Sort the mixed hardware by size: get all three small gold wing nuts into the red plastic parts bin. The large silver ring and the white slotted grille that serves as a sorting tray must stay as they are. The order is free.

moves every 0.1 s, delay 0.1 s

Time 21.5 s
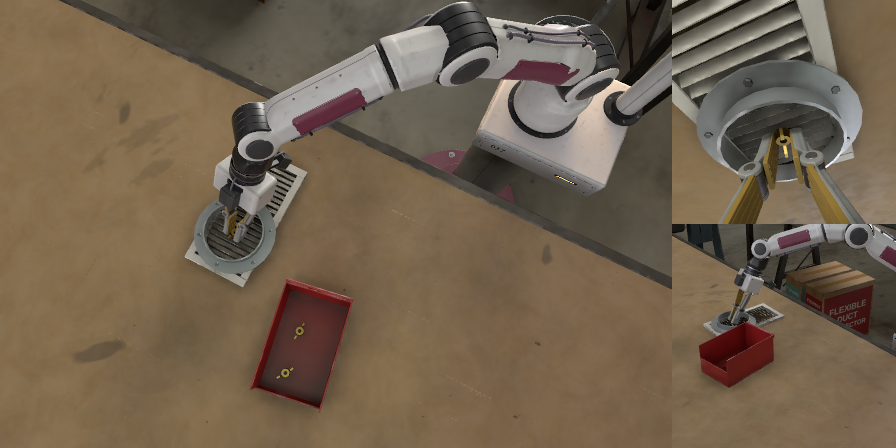C575 R450740304473589464580500440015

hold
hold
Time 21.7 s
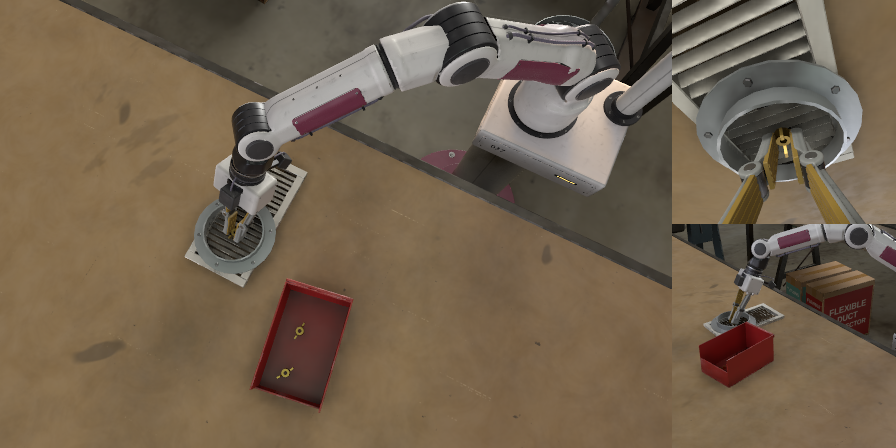C575 R450740304473589464580500440015

hold
R502490502
R504478503499499501500
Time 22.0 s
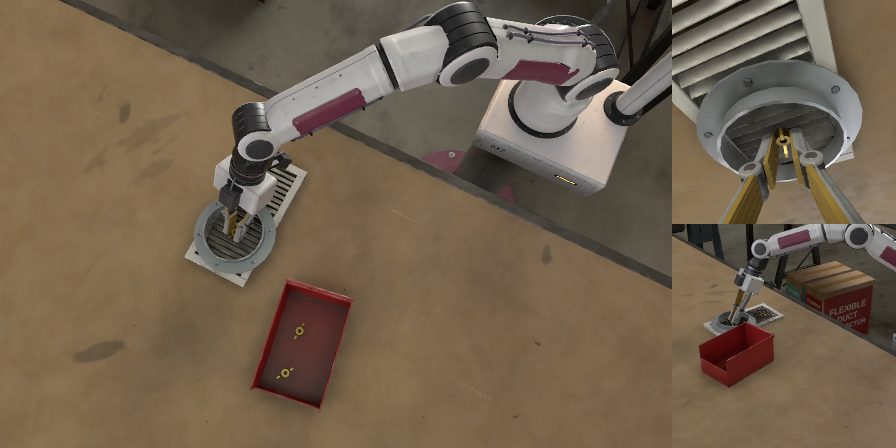C575 R450740304473589464580500440015

R509462501498496502500
R514454497497493504500
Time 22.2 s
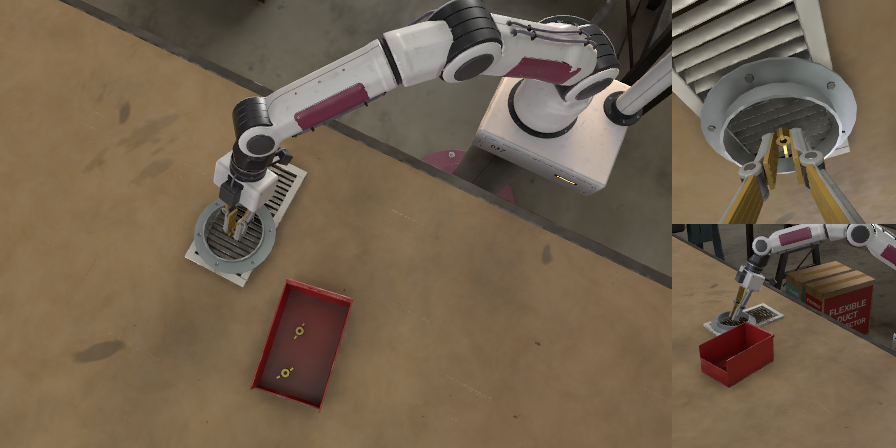C575 R451735305472589463580500440015

R522451489497491504500
R528455479497491503500
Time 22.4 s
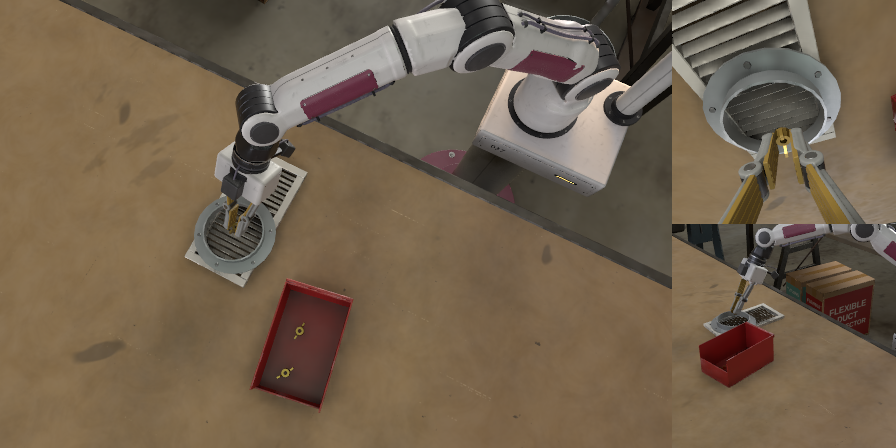C575 R454727304472587460583501444015

R533464469498490502500
R535473461498490501500
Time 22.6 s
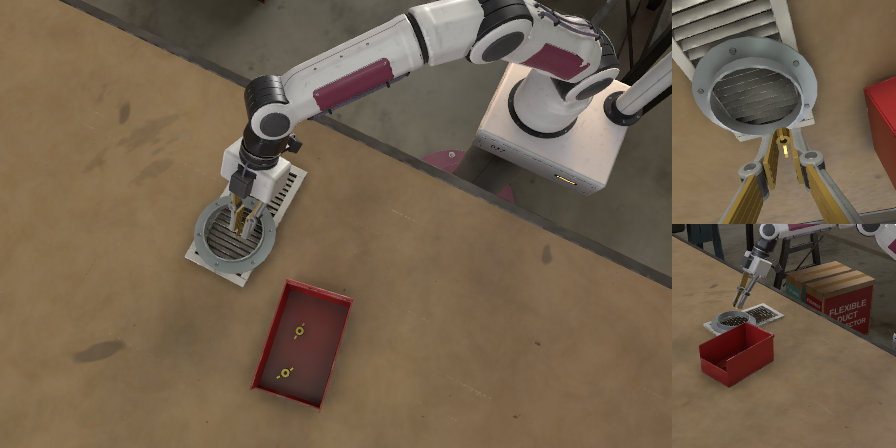C575 R459719300472586457586502449015

R536483456498490500500
R536490452498491499500
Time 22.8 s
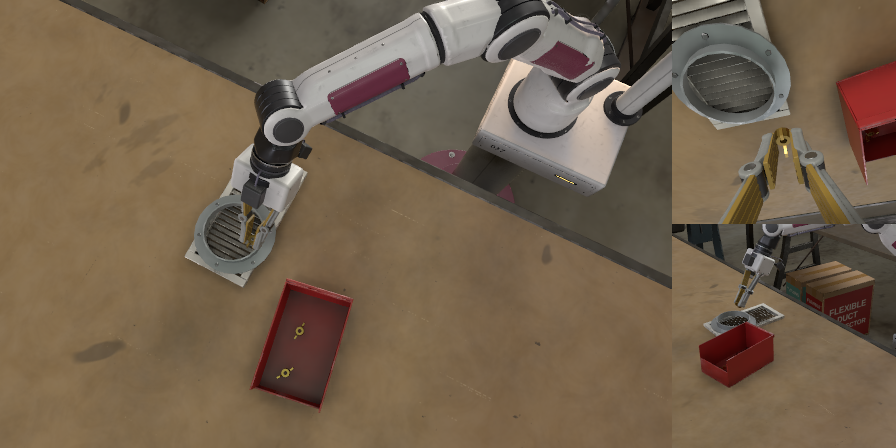C575 R465715293474585455589502454015

R536496451498491499500
R536498450498490499500
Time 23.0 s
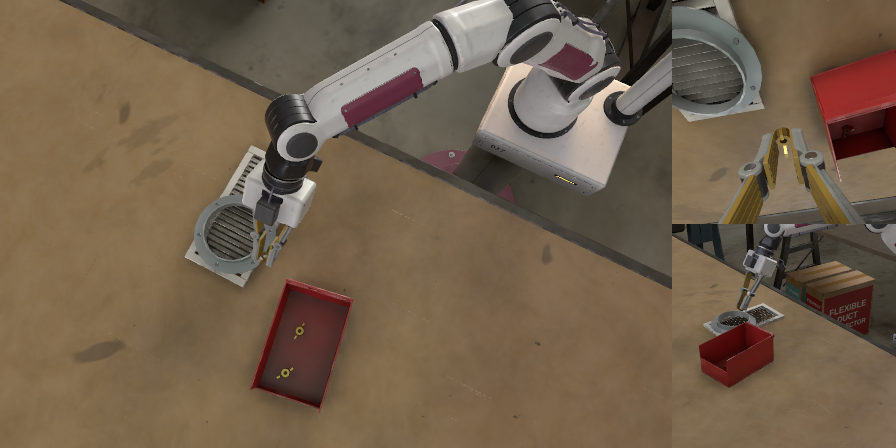C575 R472713285477585453591502459015

R535500450499490499500
R534501451499490499500
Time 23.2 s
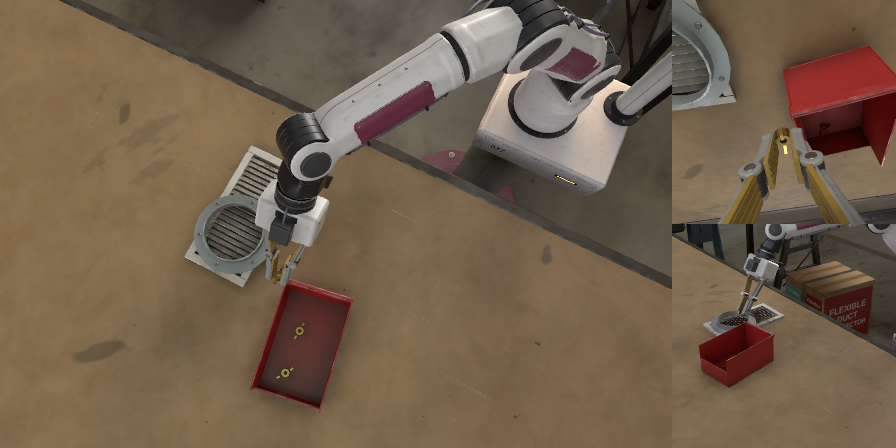C575 R478713276480585451593501464015

R531502456499492500500
R526503464499493500500
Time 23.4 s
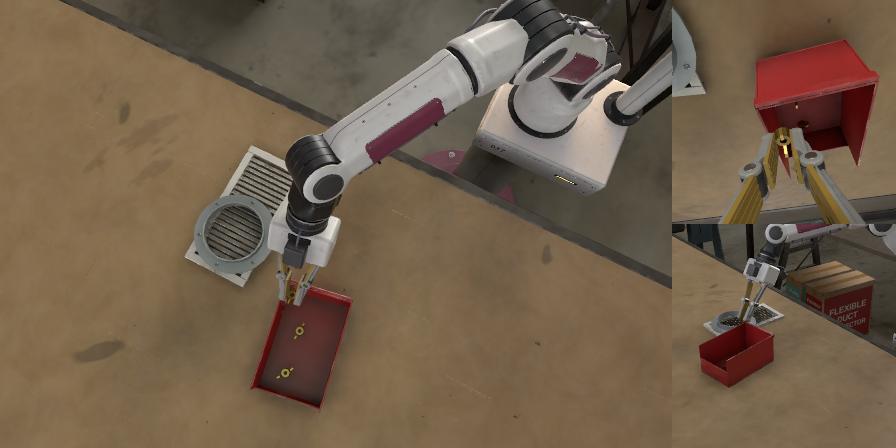C575 R484713267484585450595500470015

R517503477
hold
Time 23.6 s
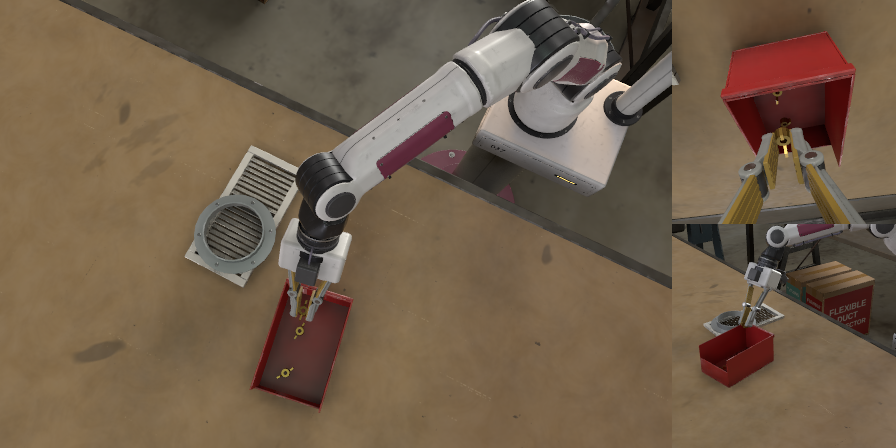C575 R489714261485585449596500473015

R502500497
hold
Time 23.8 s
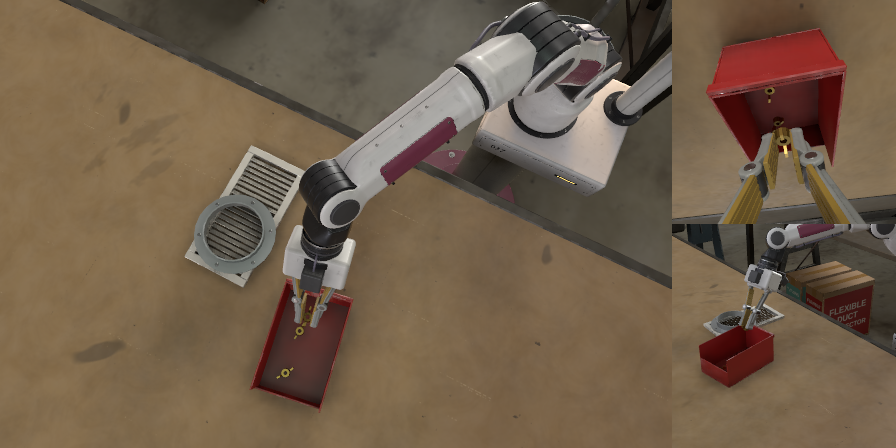C575 R490714260486585448597500474015

hold
R498515491
R495531481
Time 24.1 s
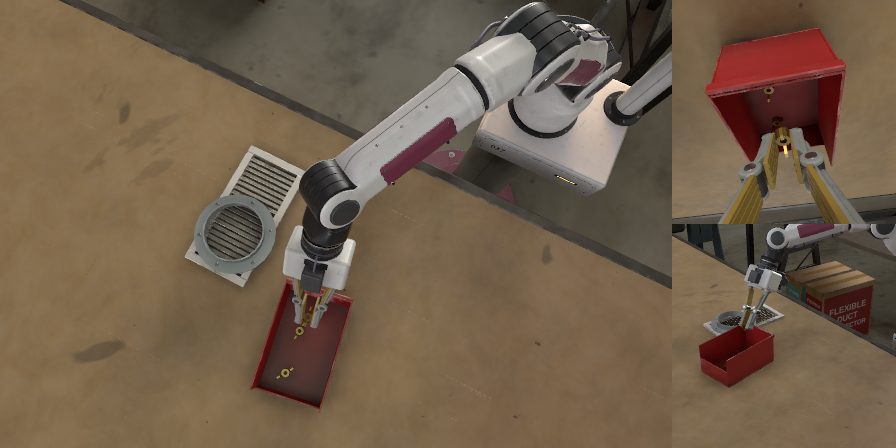C575 R490714260486585448597500474015

R492547472
R491551469
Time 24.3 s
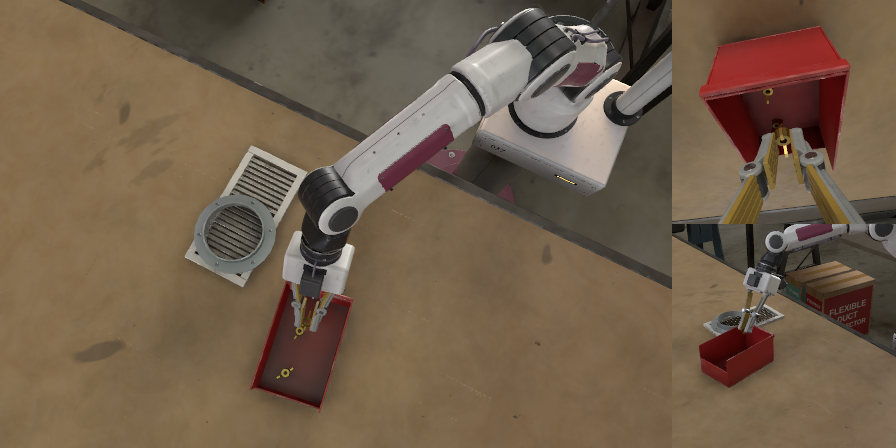C575 R489718257486585449597500474015

R492550470
R493544473
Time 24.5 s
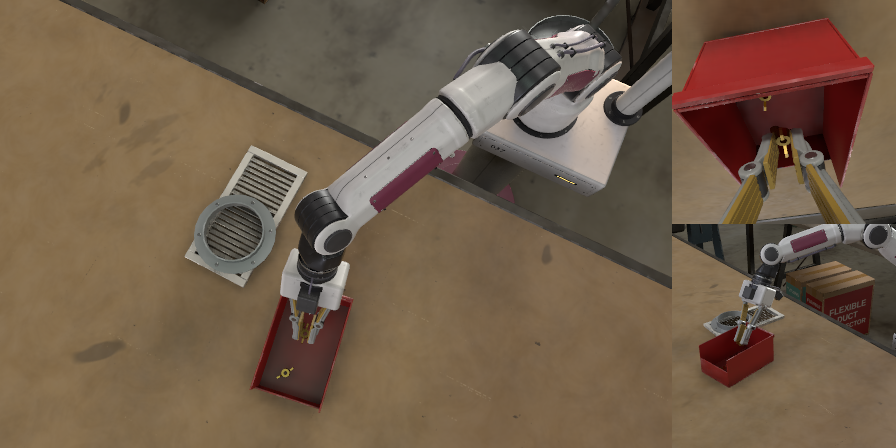C575 R488727252487585449597500475015

R494533479
R496523485499500501513
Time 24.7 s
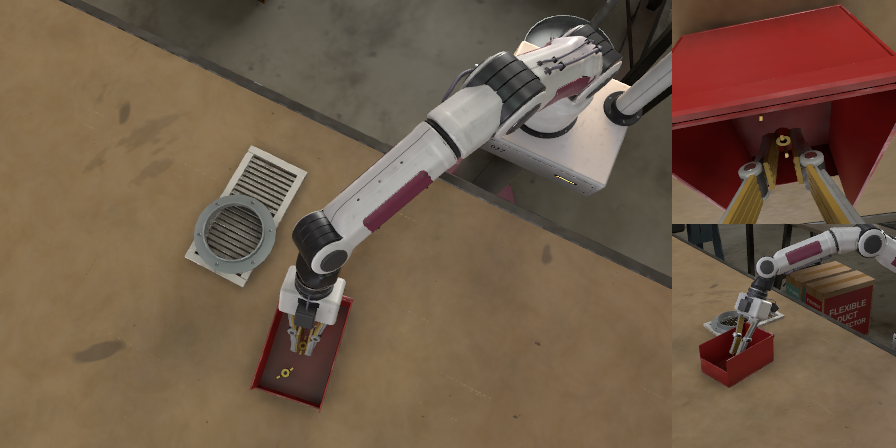C575 R486736247487585449597500475015

R498513492
R499506496
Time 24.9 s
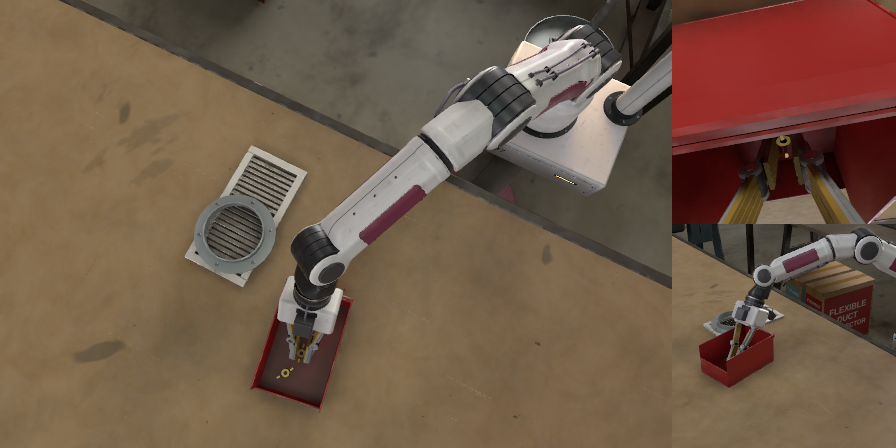C575 R486740244486585449597500474015

R500501499500500500500
hold
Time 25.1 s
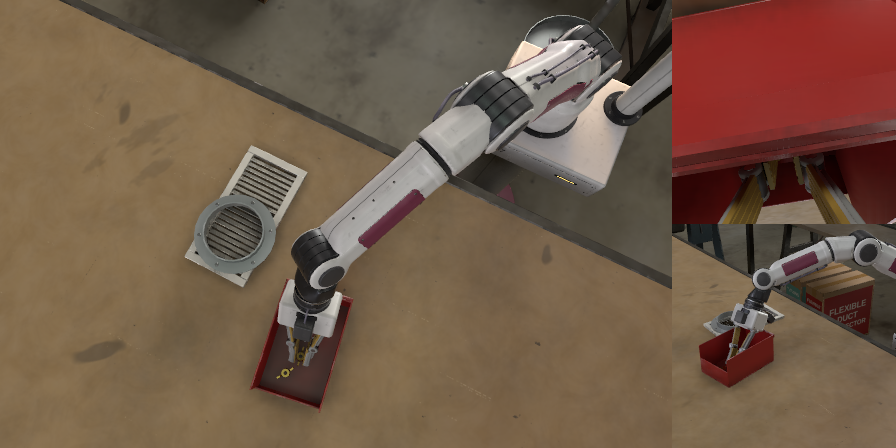C575 R485742243486584448597501475015

R500500500
hold
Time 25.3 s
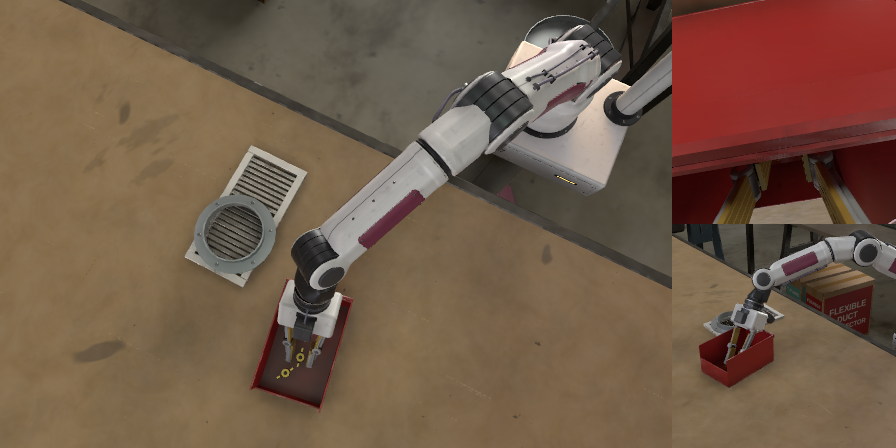C575 R485742243486584448597500475028

hold
hold
R502487508
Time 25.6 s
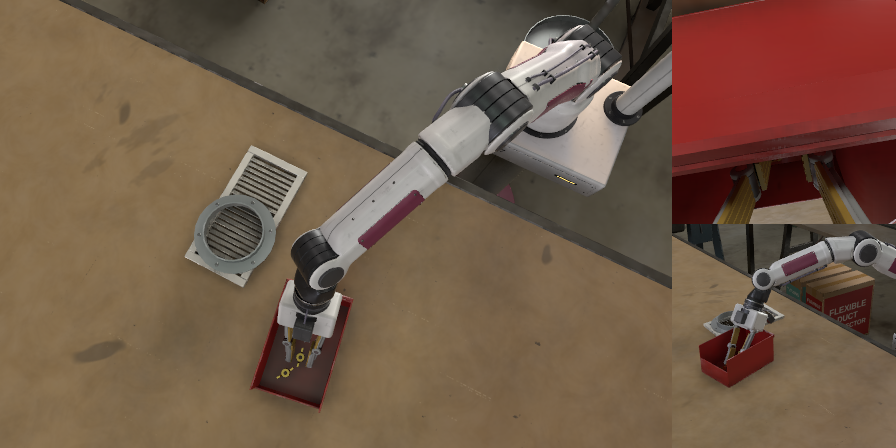C575 R485742243486584448597500475028

R505473516
R507459525
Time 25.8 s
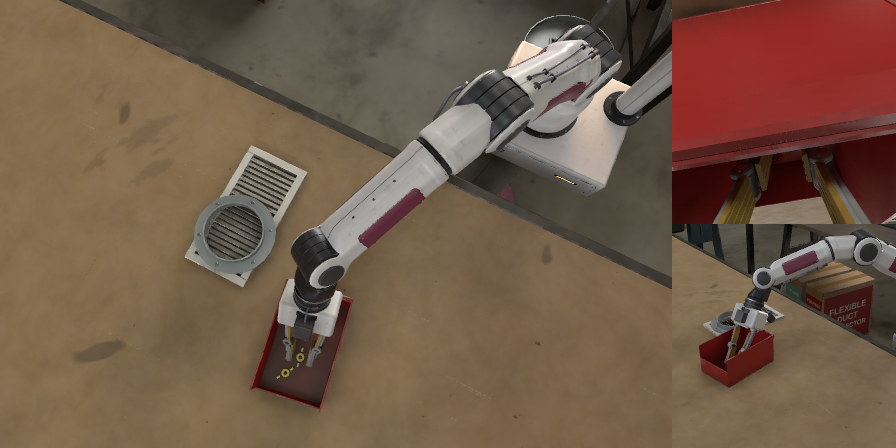C575 R486740244486584448597500475028

R508453529
R508450531
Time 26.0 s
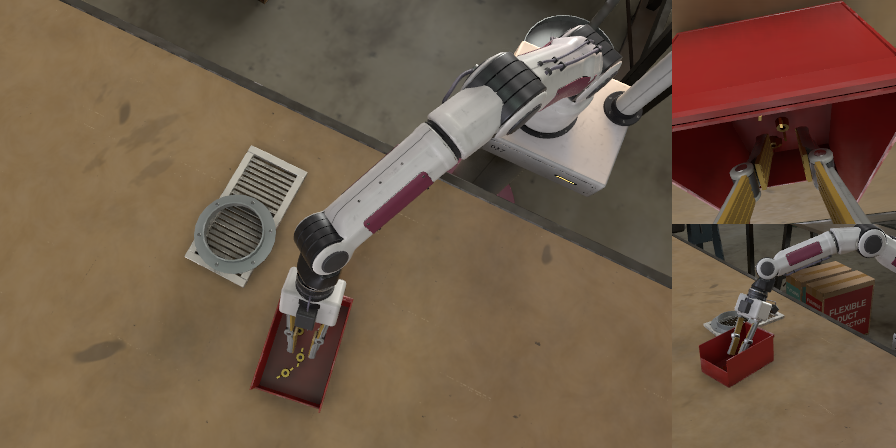C575 R487732248486584448597501474028

R510449532500500499540
R514452533500500499540
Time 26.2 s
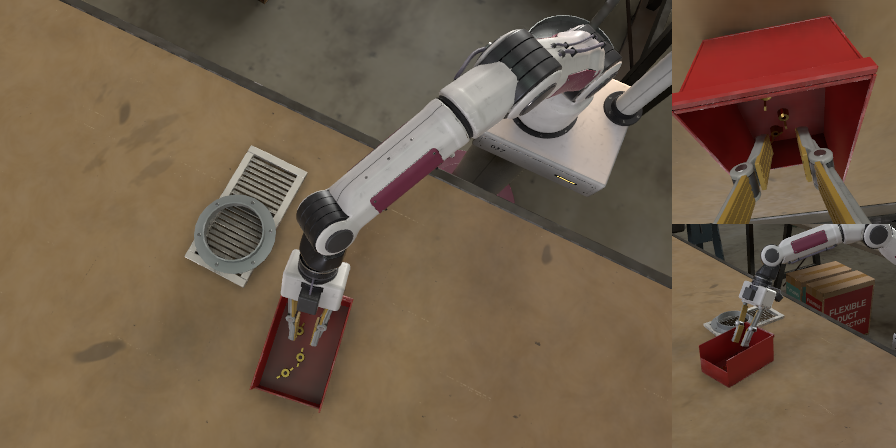C575 R488723254486584448597501474028

R518455535501500499540
R527463537501500500540
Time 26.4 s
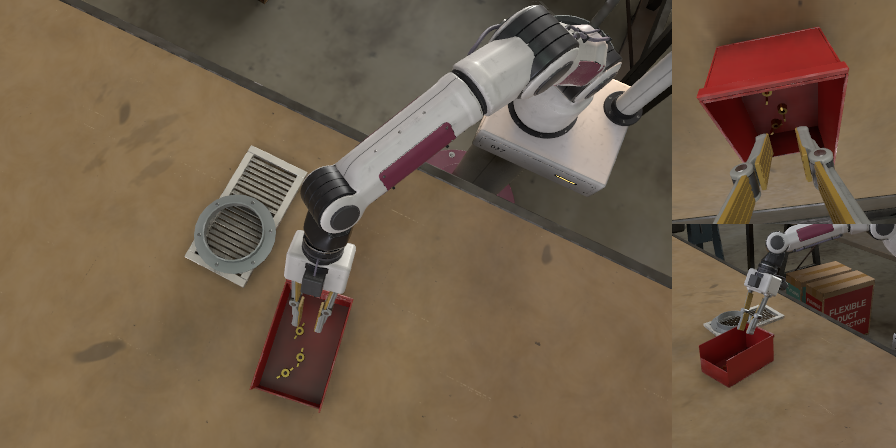C575 R491715260486584448597500474030

R533472538501500500540
R535480535500500500540
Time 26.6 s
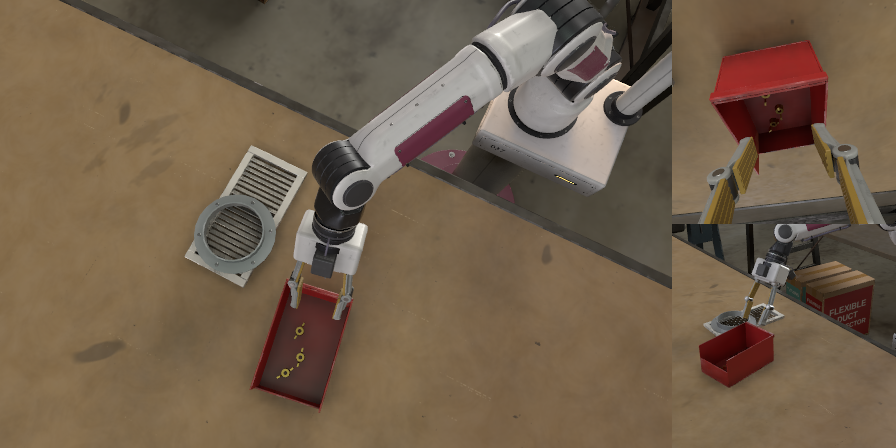C575 R495708266486584448597500474068

R530486529501499499540
R520492518501499499540
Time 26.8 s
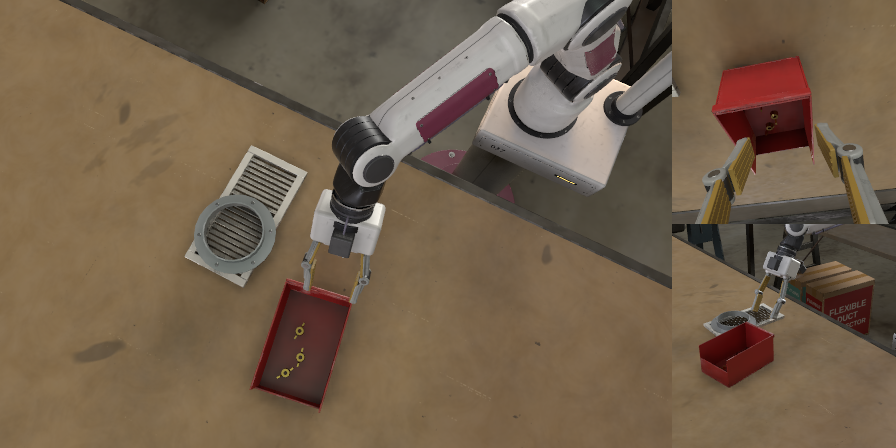C575 R501705273485584448597501474068

R510496508501500499540
R503499502500500499540
